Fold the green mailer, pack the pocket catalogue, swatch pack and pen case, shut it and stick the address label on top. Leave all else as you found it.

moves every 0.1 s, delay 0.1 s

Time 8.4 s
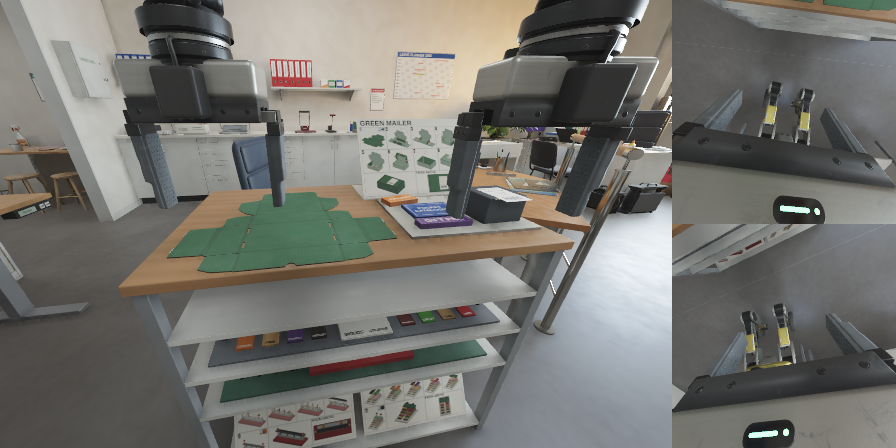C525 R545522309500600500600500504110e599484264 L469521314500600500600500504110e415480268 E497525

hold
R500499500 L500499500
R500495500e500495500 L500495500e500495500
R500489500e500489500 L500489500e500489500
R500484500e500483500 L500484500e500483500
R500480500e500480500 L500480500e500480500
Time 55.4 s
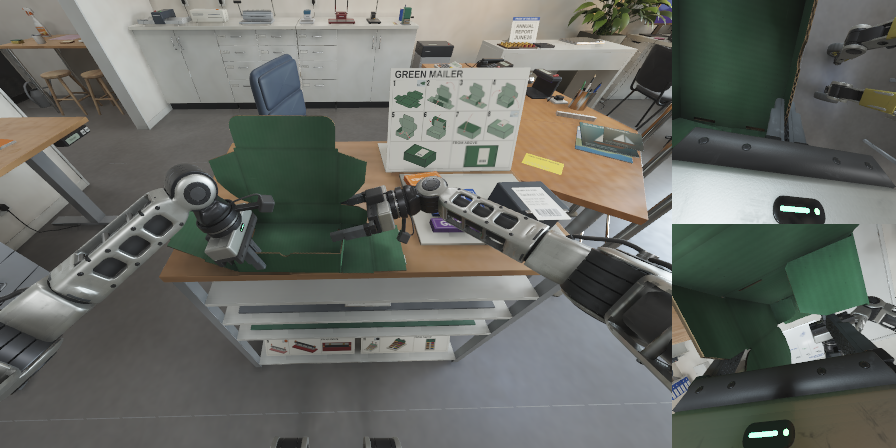C547 R498600348406534500495485401110e588569288 L460609324528596499500499400003e400576272 E500547

R498513492
hold
L500499503501498500523
hold
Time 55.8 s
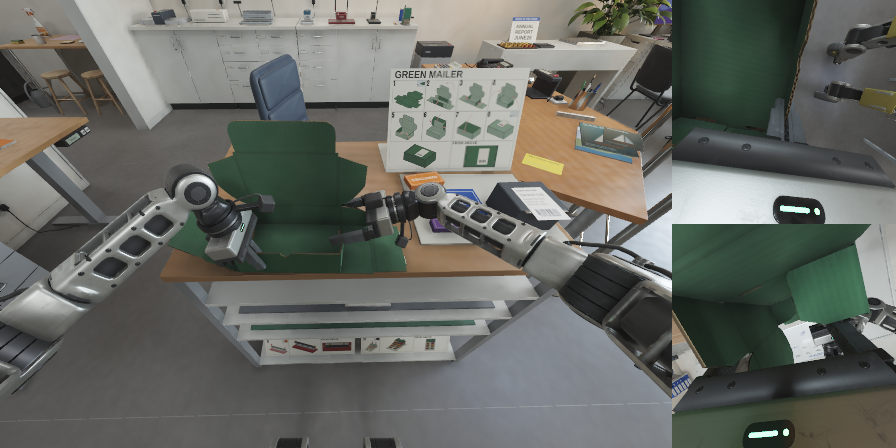C547 R497601347406533500494485401110e588570288 L460609324528596499500499400003e400576272 E500547

L500500502
hold
L496487500
L489464498500499500500e490484507
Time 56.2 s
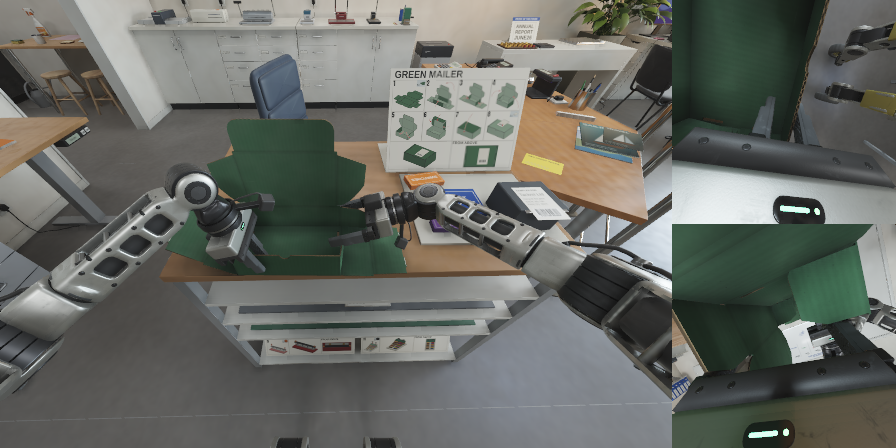C547 R497601346406533499496484401110e588570288 L460608325528596500501500400026e400576272 E500547

L485457495498493497496e481478503
L485471491495484492500e479485489
L485487489492475487492
L485497488490469484500
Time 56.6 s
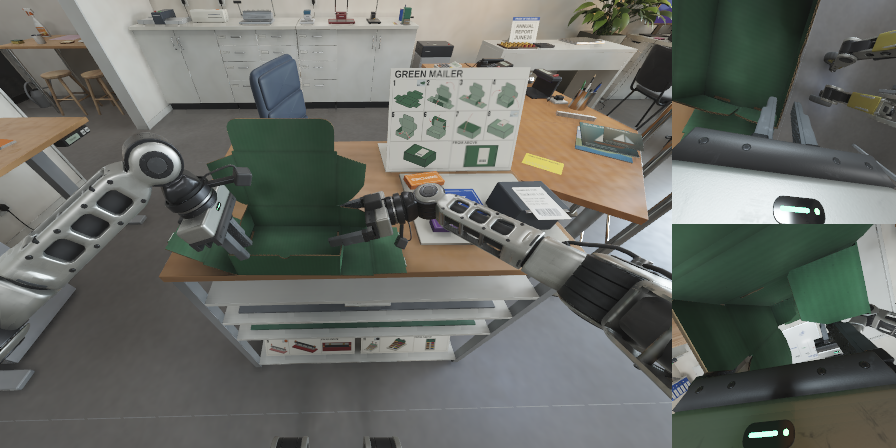C547 R497601346406533499496484401110e588570288 L454594322535594502518495402016e391570268 E500547

L485501488490466483494
L485503488490465483500
L485503489489465482500e484498450
L485502490489465482500e488498449
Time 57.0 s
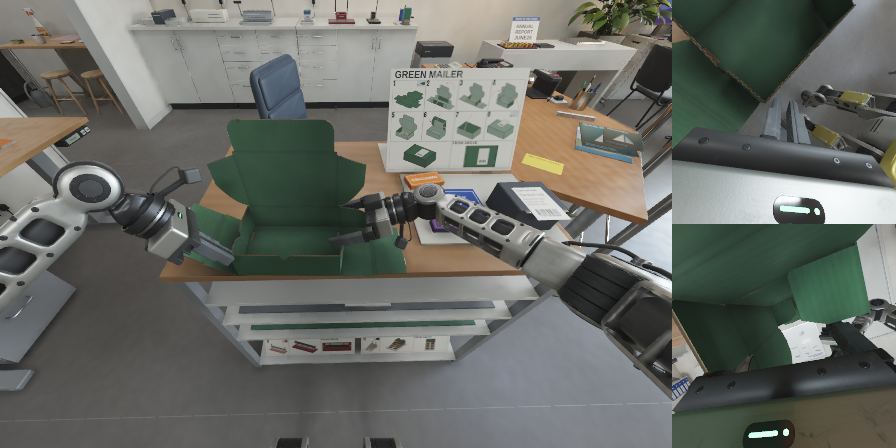C547 R497601346406533499496483401110e588570288 L447594317555583512559471425010e383569247 E500547

L484504491489466482491e495501449
L483508493489468481500e505509451
L482513496489470478500
L481519501489472476500
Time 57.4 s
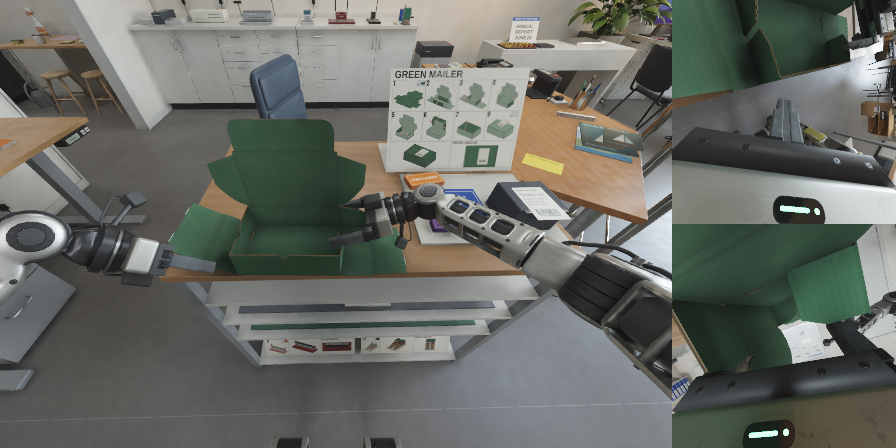C547 R497601346406533499496483401110e588570288 L440596313567568530574442467000e384573226 E500547

L481522504489474474500
L481523504489475473500
L480524504490475474500
L479524505490475474500
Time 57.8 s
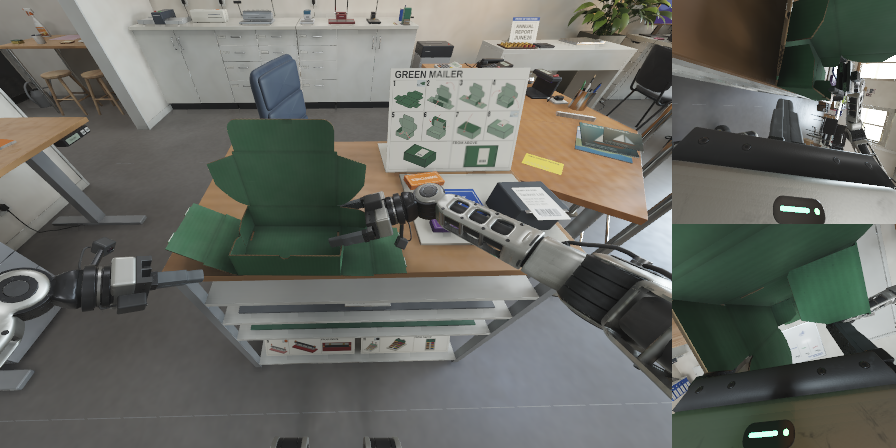C547 R497601346406533499496483401110e588570288 L431606315574546549550414505000e396582214 E500547

L483518504492481480500
L492509502496491491500
L499502501499498498500
hold
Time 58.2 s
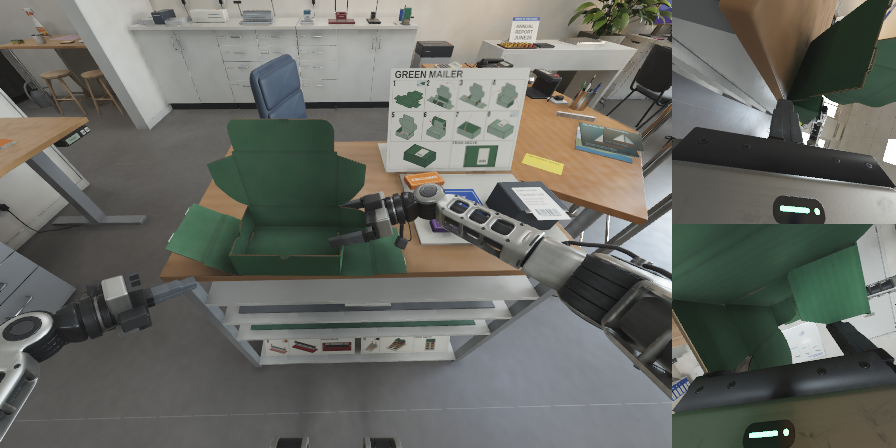C547 R497601346406533499496483401110e588570288 L426612316571534562526406522000e402586212 E500547

hold
hold
L504500513500501500500
L509498525500502500500
L513494524
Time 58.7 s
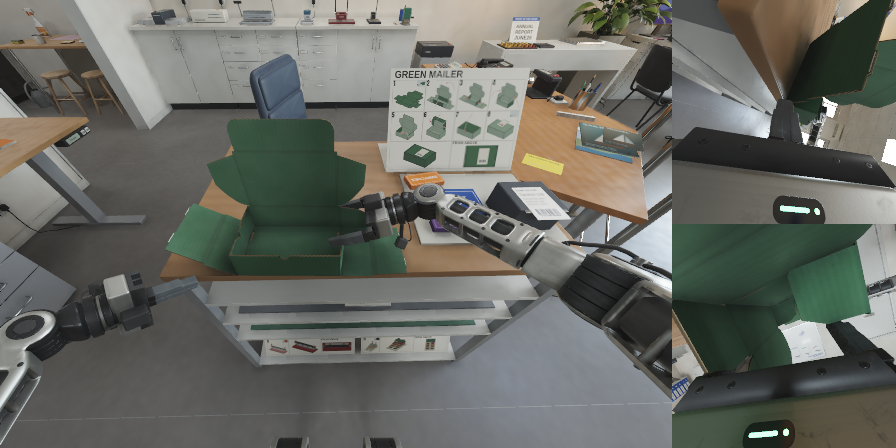C547 R497601346406533498496483401110e588570288 L427611320572534561526406522000e401587217 E500547

L516490516499501500510
L518483509500501501506
L518478507502501503524
L515480513505505508500
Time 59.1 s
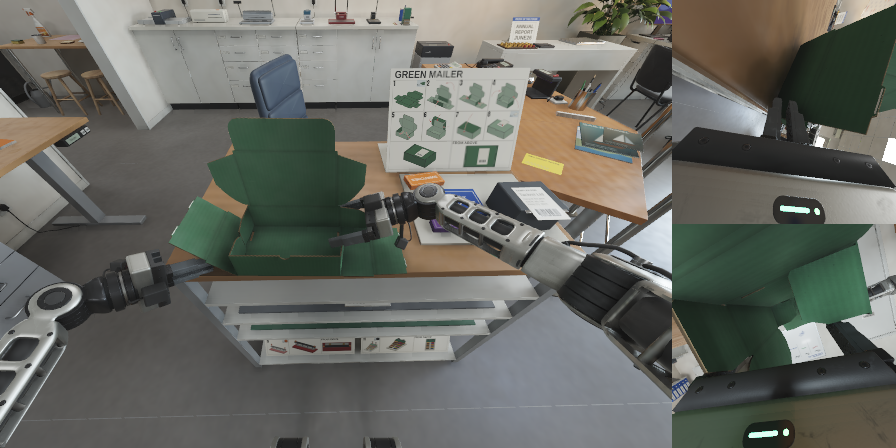C547 R497601346406533498496483402110e588570288 L434606326572535560528406521004e399587221 E500547

L511483522508509512526
L508485527510510515500
L508486526510510515504
L512490521506506510500
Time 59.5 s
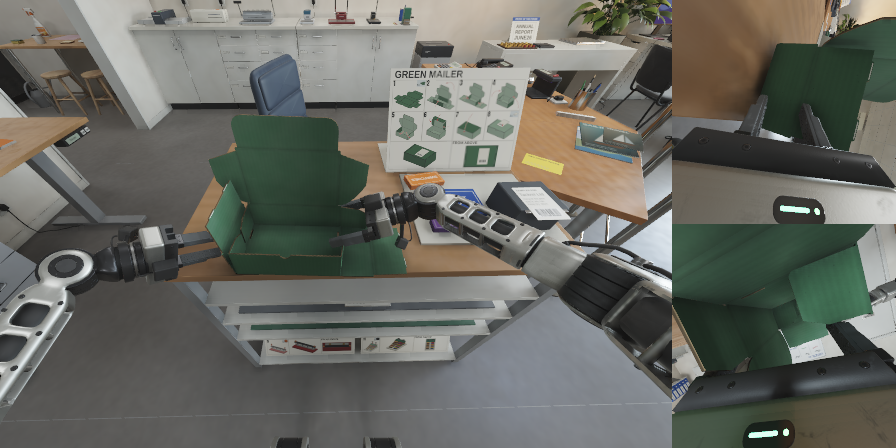C547 R497601346406533498496483401110e588570288 L439599334572540556544410508045e396585231 E500547

L515495516502502505500
L517499512501500504500
L516502510500500507500
L513504508500500514500
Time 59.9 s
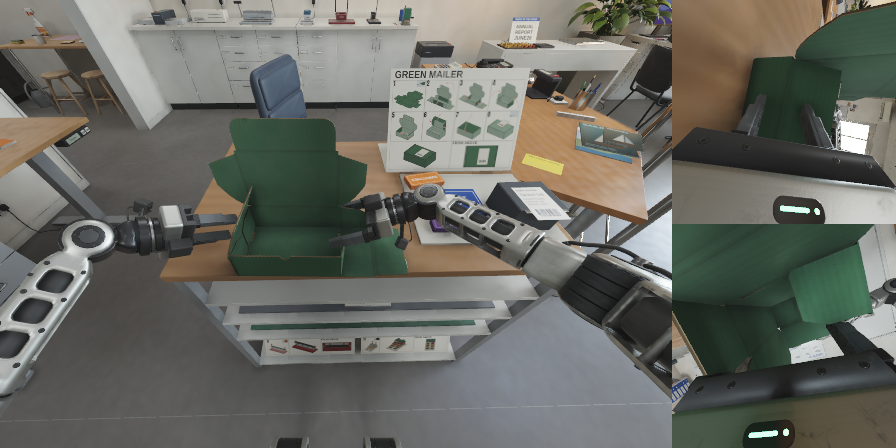C547 R497602346406533498496483402110e588570288 L445596342570546555555417500049e395584243 E500547

L509505506499500520500
L506506504499500522500
L504507504500500523500
L503507504500500523500
